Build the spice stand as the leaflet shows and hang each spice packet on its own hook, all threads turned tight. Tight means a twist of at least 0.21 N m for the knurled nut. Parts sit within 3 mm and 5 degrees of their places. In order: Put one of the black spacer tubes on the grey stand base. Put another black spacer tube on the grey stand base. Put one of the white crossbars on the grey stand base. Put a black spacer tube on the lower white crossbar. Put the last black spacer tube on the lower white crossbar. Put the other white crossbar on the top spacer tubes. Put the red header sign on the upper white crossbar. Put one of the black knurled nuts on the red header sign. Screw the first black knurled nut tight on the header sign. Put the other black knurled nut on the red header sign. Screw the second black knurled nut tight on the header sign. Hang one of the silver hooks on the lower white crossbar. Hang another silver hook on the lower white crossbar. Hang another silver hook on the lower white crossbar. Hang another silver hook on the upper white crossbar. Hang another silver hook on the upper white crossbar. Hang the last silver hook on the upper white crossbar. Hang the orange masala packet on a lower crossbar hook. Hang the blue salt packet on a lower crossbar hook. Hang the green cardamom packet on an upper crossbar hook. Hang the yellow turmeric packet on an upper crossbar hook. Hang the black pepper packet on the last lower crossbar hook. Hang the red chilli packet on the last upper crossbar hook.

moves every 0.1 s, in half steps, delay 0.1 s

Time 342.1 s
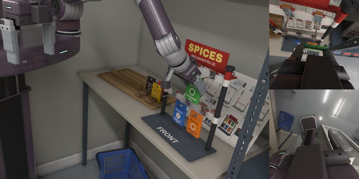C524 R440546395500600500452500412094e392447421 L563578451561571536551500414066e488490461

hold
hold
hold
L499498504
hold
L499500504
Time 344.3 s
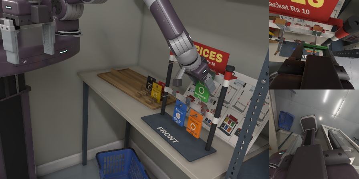C524 R440546395500600500452500412094e392447421 L573579458560572536551500414066e494493466

L499506501500500500511
hold
hold
hold
hold
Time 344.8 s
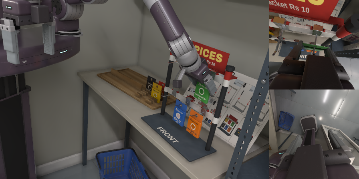C524 R440546395500600500452500412094e392447421 L573580458560572536551500414077e494494466

hold
hold
L479492490
L457486478
L447484471
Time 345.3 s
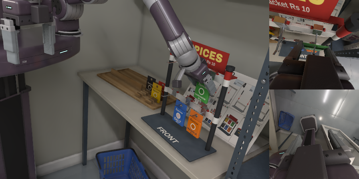C524 R441546395500600500452500412094e392447421 L569579455560572536551500414077e492491464

L446486472
L453496491
L461512515501498499500
L457526544501496499500
L453534569500496500503
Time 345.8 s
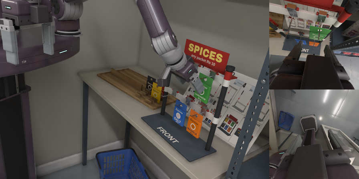C524 R440546394500600500452500412094e392447421 L558579454560571537552500414077e487487462

L452538584500496500500
L450536591500496500500
L453534597500494500500
L459532597501494501500
L459532600503494503500
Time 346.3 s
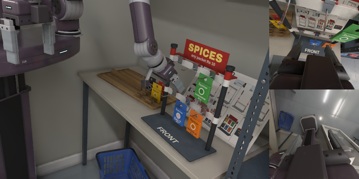C524 R440546395500600500452500412094e392447421 L546590477559571539555500417080e490485470

L460530598503494503500
Re500500500 L462532597501496504500e532514542
L463536595501496504500
L465540594501496501500
L469544595501494501500
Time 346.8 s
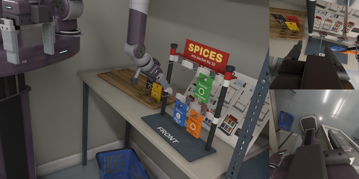C524 R440546395500600500452500412094e392447421 L536599504555572542558503419080e498491483

L477546595500494500500
L486550595500494497500
L498550593500496497500
L508550592500496497500
L518550590499496496500
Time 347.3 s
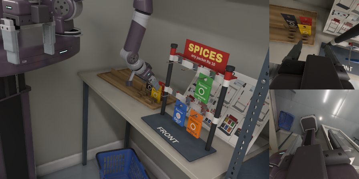C524 R440546395500600500452500412094e392447421 L533615532553572545563502422080e507505505

L524548585499496496500
L521538568
L515526548500498497500
L509510525
hold
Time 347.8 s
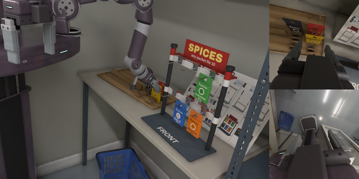C524 R441546395500600500452500412094e392447421 L538624548554571545565500424080e508515521

hold
L499498499
L500500500
L507508504
L516516510
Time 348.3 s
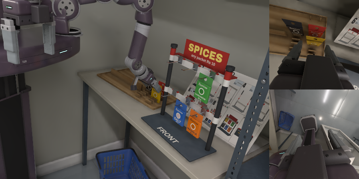C524 R440546395500600500452500412094e392447421 L539625548554571546565500424080e508516522

L521524515
L523528517
L519526515
L513518513499500499500
L506508506
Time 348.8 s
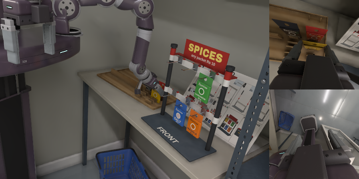C524 R441546395500600500452500412094e392447421 L545632553554571545565500424080e508523525

hold
hold
L497498500500500500496
hold
L497498500500500500496
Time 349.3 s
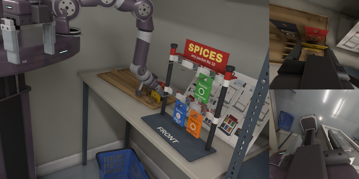C524 R440546395500600500452500412094e392447421 L545633553554571545565499424076e508523525

hold
L499496499500500500496
hold
L497496500500500500496
L497498500
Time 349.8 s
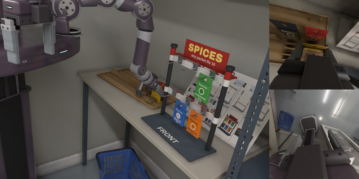C524 R440546395500600500452500412094e392447421 L545632553554571545565500424066e508523525

L497498500500500500496
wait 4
L499498499
L497496497
hold
hold
L497474497
L497452497
L497442497
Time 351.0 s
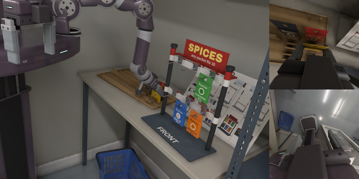C524 R441546395500600500452500412094e392447421 L545629553554571545565499424066e508518525

L497444494499500499500
L498450482497502500500
L500456466496506501500
L499456449496510501500
L492452436499510501500
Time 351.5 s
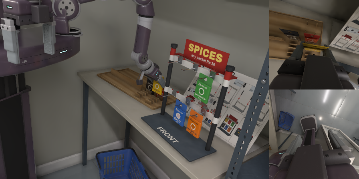C524 R440546395500600500452500412094e392447421 L545616547555573542562498422066e506504520

L474448430500510503500
L458448431503510503500
L452446429504508501500
L455446426504508501500
L473448421504508501500
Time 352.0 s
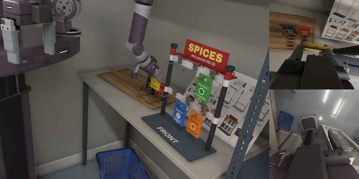C524 R440546395500600500452500412094e392447421 L537602528557573538555500417066e500490504

L490450415503508500500
L506452408503508497500
L514454405501508496500
L514462405499506496500
L509466411499504496500
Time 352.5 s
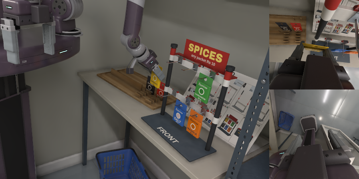C524 R440546395500600500452500412094e392447421 L536589504561571535549501413066e491480485

L506466431
L506464453499498499500
L510460476499494499500
L511458489500494500500
L507472496
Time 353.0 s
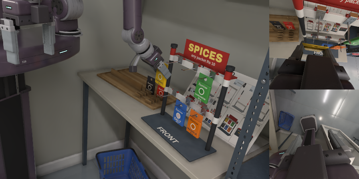C524 R440546395500600500452500412094e392447421 L539580490561570536550500414066e484473479

L503490500500498500500
hold
hold
hold
hold
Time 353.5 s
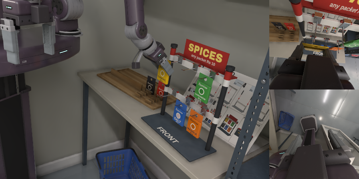C524 R440546395500600500452500412094e392447421 L540578489561571536552500414066e483472479

L497498503
L499498504
hold
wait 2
L509500508499500501500
L521502518
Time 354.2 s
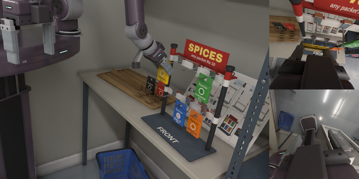C524 R440546395500600500452500412094e392447421 L540578490561571536552500414066e484473480

L529504522499500501500
L531502522
L530500521
L526500517500500500500
L514498511
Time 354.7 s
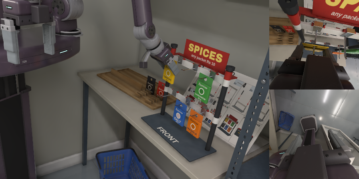C524 R440546395500600500452500412094e392447421 L548579495560572536552500414066e488475485

L501498504
L497498500
hold
hold
hold
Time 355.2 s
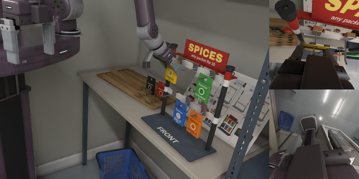C524 R440546395500600500452500412094e392447421 L550579496560572536552500414066e489475485

L499498499
hold
hold
L497498500
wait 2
L497502503
L497506503500500500511
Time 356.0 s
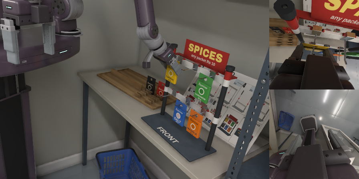C524 R440546395500600500452500412094e392447421 L550580496560572536552500414066e489475485

hold
hold
hold
hold
hold
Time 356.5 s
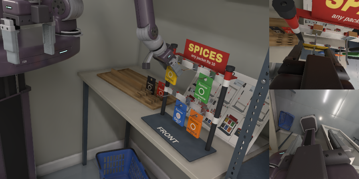C524 R440546395500600500452500412094e392447421 L550580496560572536552500414077e489476485

hold
L479494490
L460488478
L449484472
L447486474
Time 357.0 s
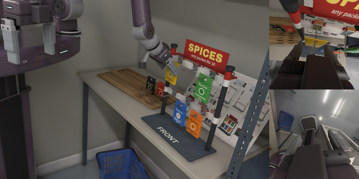C524 R440546395500600500452500412094e392447421 L543578492560572536552500414077e485473482

L456496488
L468510508501500501500
L468528533503498503500
L465542556503496503503
Re499500499 L466548573500496503500e541532523
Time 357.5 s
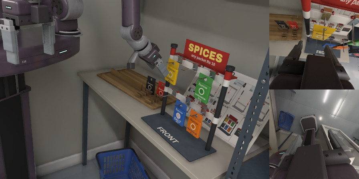C524 R440546395500600500452500412094e392447421 L533583497558572538553502415079e485475481

L467550582500494503500
L476550588501494501500
L487548591501494501500
L496546593
L498546593500496500500
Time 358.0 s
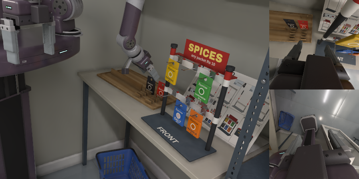C524 R440546395500600500452500412094e392447421 L529597520555573541556504418080e498486496

L503544592501494499500
L506546592501494499500
L507546593500494497500
L507546590499494496500
L506546592499494496500
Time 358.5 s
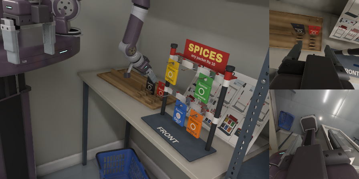C524 R440546395500600500452500412094e392447421 L531612548554572543561502421080e503500521

L507544590500494497500
L507544590500496497500
L505542586500496497500
L502532569500496497500
L502522549
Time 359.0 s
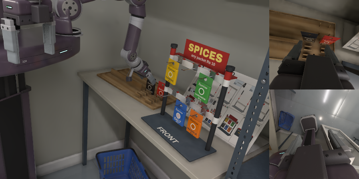C524 R440546395500600500452500412094e392447421 L532623570554571545564500423080e500513542

L500510525
L499500507501500499500
hold
hold
hold
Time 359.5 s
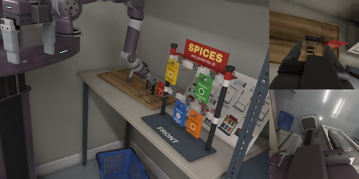C524 R440546395500600500452500412094e392447421 L533624572554571545564500423080e499515544

hold
hold
L500496497
hold
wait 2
L504508507
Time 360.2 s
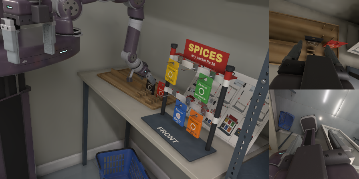C524 R440546395500600500452500412094e392447421 L533624572554571545564500423080e499514544

L512518517500498500500
L519526521
L522530521
L519526518
L513520513
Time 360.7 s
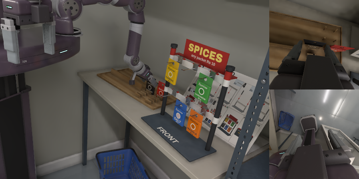C524 R440546395500600500452500412094e392447421 L538630577554571546565500424080e499522546

L506510506
hold
hold
L499496499500500500496
hold
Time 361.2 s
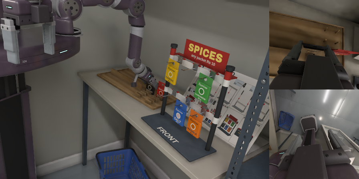C524 R440546395500600500452500412094e392447421 L539632578554571546565500424076e500524546

L499498499501500499496
hold
L497498500500500500496
hold
L499496499500500500496
